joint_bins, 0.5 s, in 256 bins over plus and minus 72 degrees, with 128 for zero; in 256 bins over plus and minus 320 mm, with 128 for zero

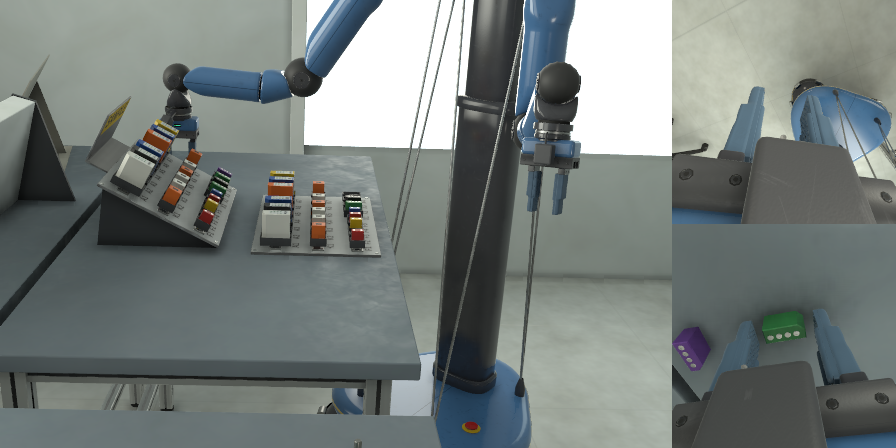R joints 54 25 68 0 -93 85, 378 -626 21, 0 0 -100, -65 76 0, 52. L joints 31 -6 131 0 -114 -25, 360 384 143, 17 10 -98, 12 -99 -8, 36. Torso joints 766. Base. Camera 1663 950 588, -73 -59 -34, -64 77 4

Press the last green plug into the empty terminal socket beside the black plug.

127 127 132 128 125 126 0 128 128 128 128 128 128 97 128 128 128 128
